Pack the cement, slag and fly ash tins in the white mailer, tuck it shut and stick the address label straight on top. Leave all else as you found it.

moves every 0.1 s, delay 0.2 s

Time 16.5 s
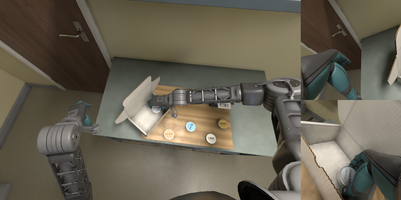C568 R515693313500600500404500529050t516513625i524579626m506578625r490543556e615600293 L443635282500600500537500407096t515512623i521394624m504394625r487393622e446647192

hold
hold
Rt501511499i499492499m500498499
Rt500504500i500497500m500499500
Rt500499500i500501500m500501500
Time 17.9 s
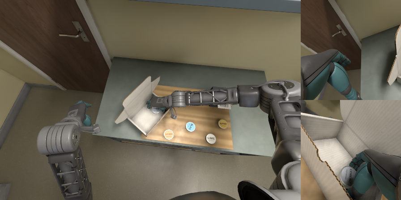C568 R515697313499600501404499529072t515502624i523592625m506586625r490540564e614601293 L443635282500600500537500407096t515512623i521394624m504394625r487393622e446647192

R500481500r500500497e504487504
R501465500t500497500i501500500m500503500r500500502
R504456500i500503500
R510461497499499502500
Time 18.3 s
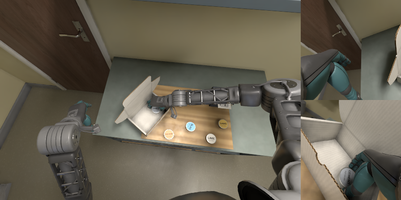C568 R515693313500600500404500530056t516513625i523585626m506584625r490540563e614599293 L443635282500600500537500407096t515512623i521394624m504394625r487393622e446647192

R516472493498499503500
R524482488498499504500
R531488484498500505500
R542494478499501504500
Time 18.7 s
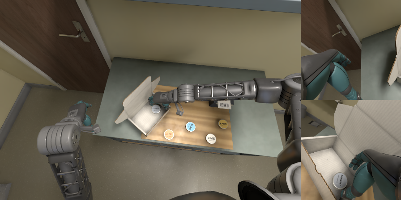C568 R519677312497600500404498529067t515506625i523588626m506588625r490540566e623590291 L443635282500600500537500407096t515512623i521394624m504394625r487393622e446647192

R551500472500501503500
R554508469501502501500
R552515469501503498500
R549520471501502496500
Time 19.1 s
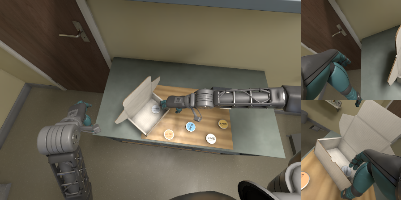C568 R536674303491600499405492530067t515506625i523588626m506588625r490540566e638582278 L443635282500600500537500407096t515512623i521394624m504394625r487393622e446647192

R545522473501502495500
R539521477500501495500
R530518482499500496500
R517510491
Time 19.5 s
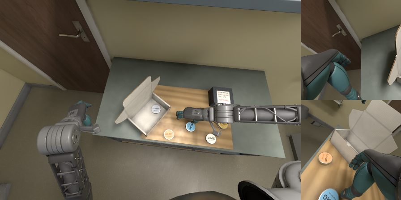C568 R558682290496600501406496533067t515506625i523588626m506588625r490540566e648575265 L443635282500600500537500407096t515512623i521394624m504394625r487393622e446647192

hold
R500501500500500499500
hold
hold
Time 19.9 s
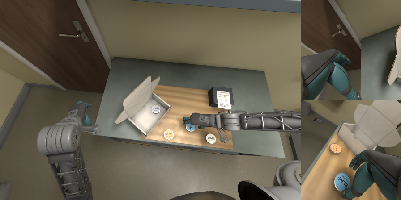C568 R566686285499600500406499533067t515506625i523588626m506588625r490540566e649573262 L443635282500600500537500407096t515512623i521394624m504394625r487393622e446647192

R500508500t500495500i500504500m500504500
R500516500
R500520500
R500520500
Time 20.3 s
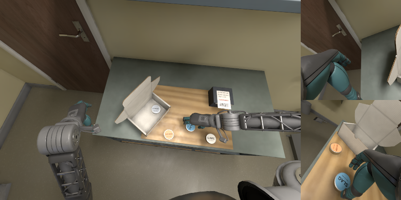C568 R566688285500600500406500533069t515505625i523589626m506589625r490540566e649574263 L443635282500600500537500407096t515512623i521394624m504394625r487393622e446647192

R500517500
R499513500
R500507500
hold
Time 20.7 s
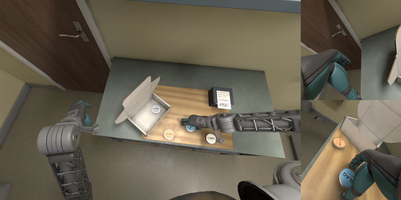C568 R566696285500600500406500533076t515501625i523592626m506592625r490540566e646580266 L443635282500600500537500407096t515512623i521394624m504394625r487393622e446647192

hold
Rm500501501
Rt500503500i500496500m500494501
Rt500510499i500490499m500488500
Ri500490500
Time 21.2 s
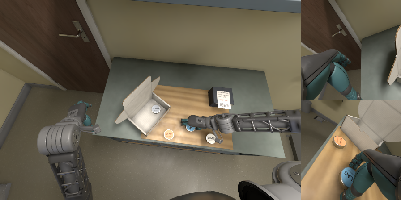C568 R566697285500600500406500533075t515501625i523592626m506591625r490540566e646581267 L443635282500600500537500407096t515512623i521394624m504394625r487393622e446647192

Rt500510500i500489500m500488500
Rt500509500i500495500m500495500
Rt500504500i500495500m500495500
Rt500501500i500499500m500498500
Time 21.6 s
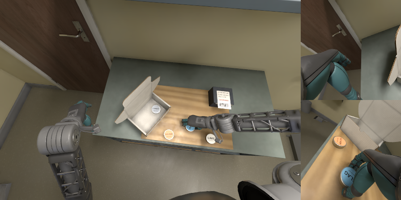C568 R566697286500600500406500533054t515511624i523581626m506580626r490540566e646581267 L443635282500600500537500407096t515512623i521394624m504394625r487393622e446647192

Rt501506500i500495500m500495499r500500498
Rt501513499i499493499m500493498r500500497
Rt501514498i499492499
Rt501515498i499490499m500493499r500500497
Rm500492499r500500497
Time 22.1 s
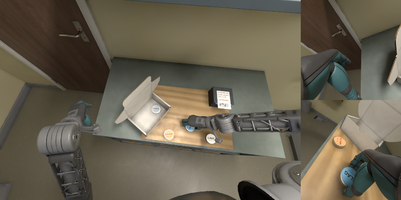C568 R566697286500600500406500533052t515513625i524581626m507579625r490540564e646581267 L443635282500600500537500407096t515512623i521394624m504394625r487393622e446647191

hold
Rr500500497
hold
hold
Rr500501498
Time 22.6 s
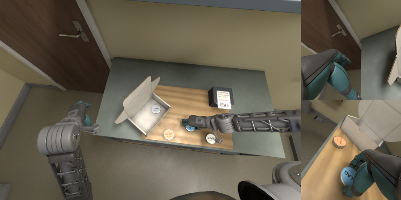C568 R566697286500600500406500533051t515513624i524580625m507578625r490540560e646581267 L443635282500600500537500407096t515512623i521394624m504394625r487393622e446647192

hold
R501500499
R500492499r500501498
R498482501
R487470506500502500500
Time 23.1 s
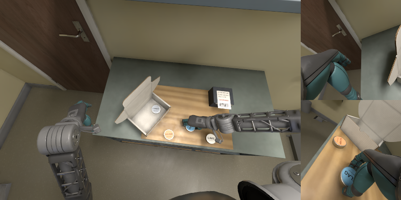C568 R566697285500600500406500533051t515513624i524580626m507578625r490541557e646581267 L443635282500600500537500407096t515512623i521394624m504394625r487393622e446647192

R476463511500504500500
R463464515499505500500
R454468518499507499500
R448474520499509499500e481515530
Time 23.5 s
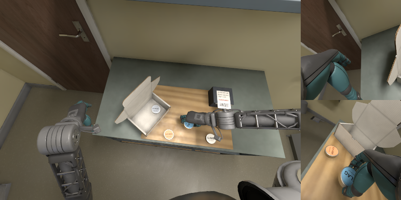C568 R559684289500600500407500537051t515513624i524579626m507578625r490542556e647576265 L443635282500600500537500407096t515512623i521394624m504394625r487393622e446647192

R445479519499510500500
R443485517500512500500
R442490514501515500500
R442494511502518501500
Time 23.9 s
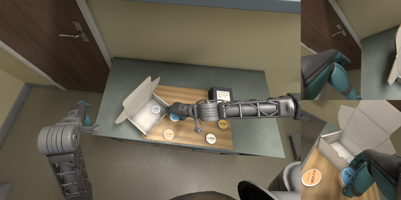C568 R537674296501600498413502549050t515513624i524579626m507578625r490542556e640582277 L443635282500600500537500407096t515512623i521394624m504394625r487393622e446647191

R444497509502519501500e449534529
R452499506501518501500e451528523
R462500504501514501500
R480501502501508501500
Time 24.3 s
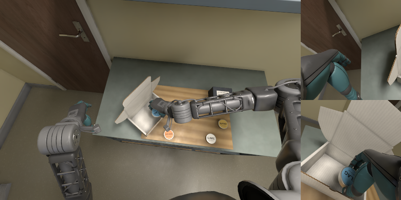C568 R512672301501600499428501570050t515513624i524579626m507578625r490542556e620596291 L443635282500600500537500407096t515512623i521394624m504394625r487393622e446647192

R494501500
R501500500
hold
R500502500
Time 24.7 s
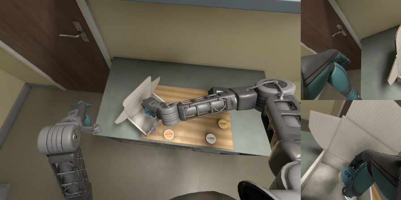C568 R504672301500600500436500577050t515513624i524579626m507578625r490542556e609603295 L443636282500600500537500407096t515512623i521394624m504394625r487393622e446647191

R500513500
R500525500
R500536500
R500542500e491515495
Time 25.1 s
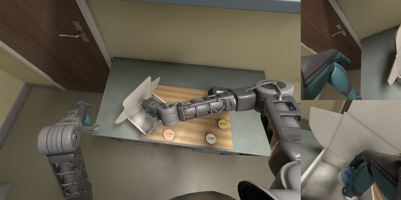C568 R505676301500600500436500577050t515513624i524579626m507578625r490542556e609604294 L443636282500600500537500407096t515512623i521394624m504394625r487393622e446647191

R500539499
R499531500
R499522499
R500514499
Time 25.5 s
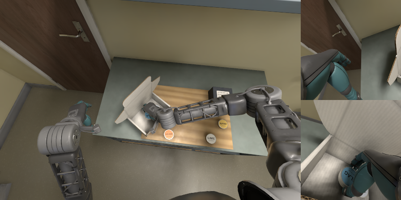C568 R504692301500600500436500577050t515513624i524579626m507578625r490542556e606610292 L443635282500600500537500407096t515512623i521394624m504394625r487393622e446647191

R500506500
hold
R501502500
hold
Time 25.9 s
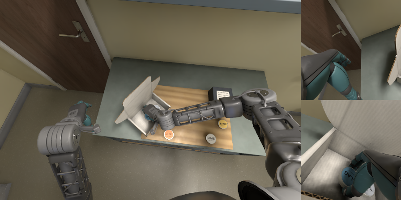C568 R504697301499600500436500577051t515513624i524579626m507578625r490542556e604613290 L443635282500600500537500407096t515512623i521394624m504394625r487393622e446647191

Rt501512499i499494499m500496499r500501500
Rt500504500i500498500m500498500
Rt500499500i500501500m500501500r500499500
Rt500497500i500503500m500503500r500499500
Rt500495500i500505500m500505500
Rt500491500i500509500m500511500r500499504
Rt500490500i500507500m500512500r500498507
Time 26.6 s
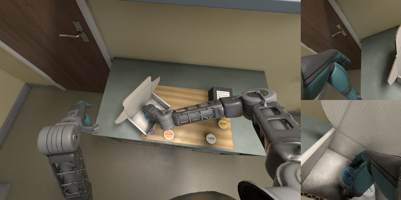C568 R504697301499600500436500577054t515511624i524582626m507580625r490542556e604613290 L443636282500600500537500407096t515512623i521394624m504394625r487393622e446647191

Rt500491500i500503500m500510500r500499508
Rt500494500m500507500
Rt500498500i500501500m500503500r500500504
R501500500t500507500i500499500m500497500r500500502
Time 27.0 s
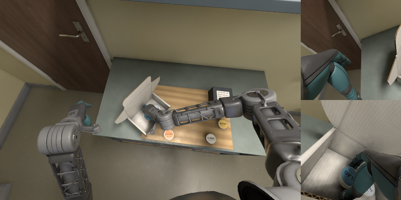C568 R504697301499600500436500577072t515502624i524589626m507590625r490540563e604613290 L443636282500600500537500407096t515512623i521394624m504394625r487393622e446647191

R501492500t500514500i500496500m500493500r500500498
R501481500t500518500i499493500m500490500
R501465500t500498500i500501500m500500501r500500501e507484508
R502455499e510479509
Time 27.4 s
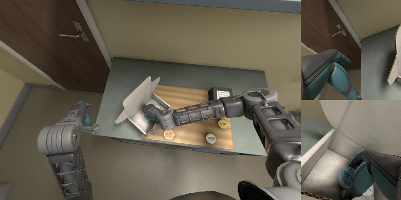C568 R504695301500600500436500577061t515510625i524586626m506587625r490540564e605613290 L443635282500600500537500407096t515512623i521394624m504394625r487393622e446647191

R508460496499499501500m500504500
R516470492499497503500
R528479484498496504500
R538484478497495505500
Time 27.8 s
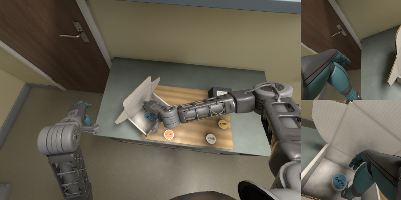C568 R507679300498600499435499576067t515506625i524588626m507588625r490540566e610605293 L443635282500600500537500407096t515512623i521394624m504394625r487393622e446647191

R546492471496494505500
R548502466496495504500
R539516464498498500500
R525527466501501496500e508505487
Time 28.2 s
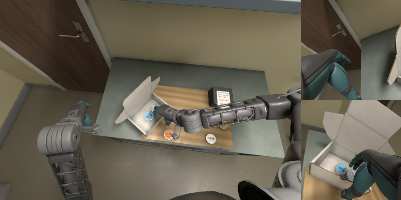C568 R523673289491599495429497571068t515505625i524588626m507588625r490540566e628596284 L443636282500600500537500407096t515512623i521394624m504394625r487393622e446647191

R510531470504503494500e492521498
R502529476505504493500
R500517486503503495500
R500505496
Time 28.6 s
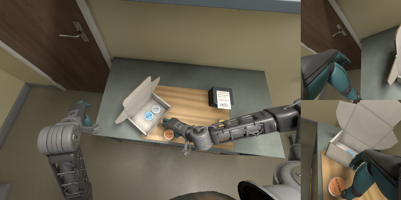C568 R533684276497600498431499572068t515505625i524588626m507588625r490540566e634596277 L443635282500600500537500407096t515512623i521394624m504394625r487393622e446647191

hold
hold
R499509499t500496500i500504500m500504500
R500517499
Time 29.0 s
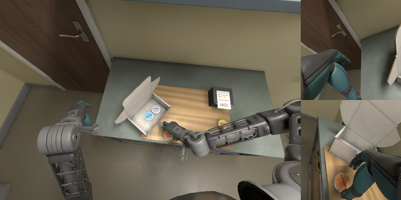C568 R533687274500600500432500573068t515505625i524588626m507588625r490540566e631601277 L443635282500600500537500407096t515512623i521394624m504394625r487393622e446647191

R500520500
R500520500
R500517500
R500513500
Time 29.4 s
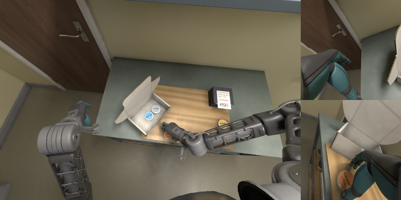C568 R533693273500600500432500573075t515502625i524592626m507592625r490540566e630604277 L443635282500600500537500407096t515512623i521394624m504394625r487393622e446647192

R500507500
hold
hold
Rt500511500i500489500m500488500
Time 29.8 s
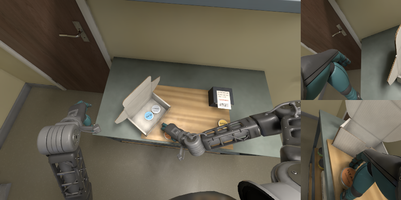C568 R533698273500600500432500573075t515502625i524592626m506592625r490540566e628607276 L443635282500600500537500407096t515512623i521394624m504394625r487393622e446647192

hold
Rt500510500i500490500m500488500
Rt500510500m500495500
Ri500495500m500495500
Rt500498500i500495500
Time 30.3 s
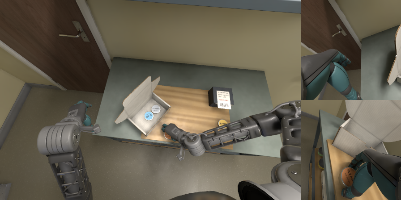C568 R533698273500600500432500573056t515510625i524582626m506580625r490540566e628607276 L443635282500600500537500407096t515512623i521394624m504394625r487393622e446647192

Ri500495500m499500500
Rt500504499i500499499m500498499
Rt501513499i499498499m500497499r500500497
Rt501516498i499494499m500494499
Rm500494499r500500497
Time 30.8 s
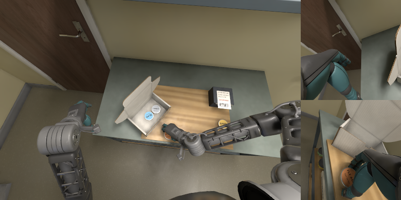C568 R533698274500600500432500573055t515509625i524579626m506579625r490540566e628607276 L443635282500600500537500407096t515512623i521394624m504394625r487393622e446647191

Rt501515498i499491499m500491498r500500497
hold
Rr500500497
Rm500492499r500501497
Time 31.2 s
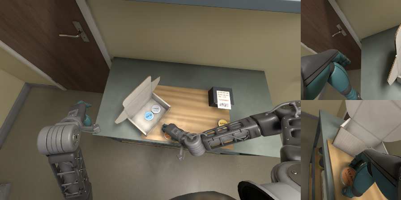C568 R534698273500600499432500573051t515512624i524579625m506578625r490540562e628607276 L443635282500600500537500407096t515512623i521394624m504394625r487393622e446647192

hold
Rr500501497
R500501500
R500496500
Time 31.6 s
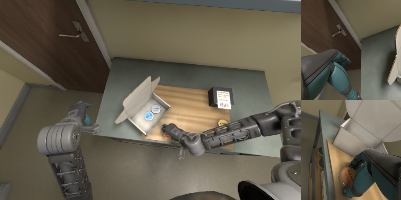C568 R533698273500600500432500573050t515512624i523578625m506577625r490541559e628607276 L443635282500600500537500407096t515512623i521394624m504394625r487393622e446647192

R500488500500501500500t500516498r500501499
R494478494501502500500e500497503
R484471484502503501500e492506504
R471469475502503502500e481519504
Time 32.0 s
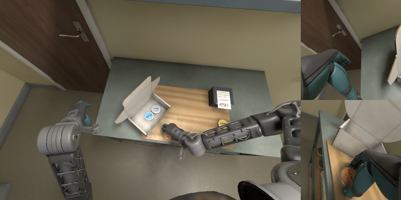C568 R534696273500600500432500574050t515512624i523578625m506577625r490542556e629606276 L443635282500600500537500407096t515512623i521394624m504394625r487393622e446647192

R462472469502503501500e469532503
R457474472502503501500e458537503
R456475478e453534504
R459478489500501500500
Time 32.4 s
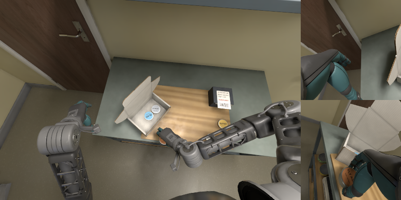C568 R523684264498600503436497576050t515512624i523578625m506577625r490543556e621613278 L443635282500600500537500407096t515512623i521394624m504394625r487393622e446647192

R464483501499500499500
R468489517498501498500
R472494535498501498500e478496515
R478497548e489487518
